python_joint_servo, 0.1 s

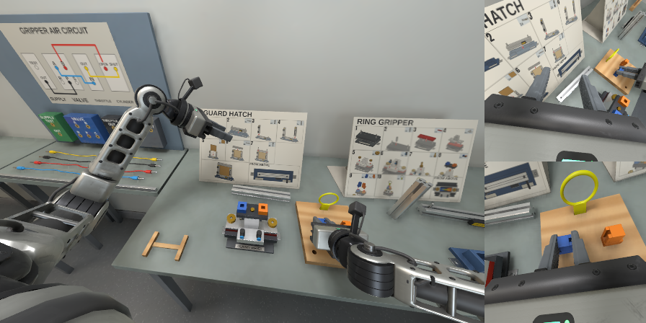R joints 70 40 -107 120 3 -66 -87, 463 -82 55, 77 22 -60, 27 -96 0, 21. L joints 32 46 -3 110 -104 80 -15, 512 255 260, 60 -55 -58, -68 -74 0, 50. Torso joints 409. Base. Head 22 38. Camera 120 33 495, 73 30 -61, 38 -92 0
right.servo_j([1.215, 0.698, -1.875, 2.101, 0.050, -1.145, -1.513])
right.gripper.move(0.021)
left.servo_j([0.557, 0.806, -0.051, 1.921, -1.820, 1.394, -0.268])
left.gripper.move(0.050)
torso.move(0.409)
base.move(0.000, 0.000, 0.000)
head.move(0.392, 0.658)

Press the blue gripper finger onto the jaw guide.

right.servo_j([1.233, 0.705, -1.867, 2.122, 0.074, -1.155, -1.524])
right.gripper.move(0.000)
left.servo_j([0.556, 0.806, -0.050, 1.922, -1.820, 1.394, -0.268])
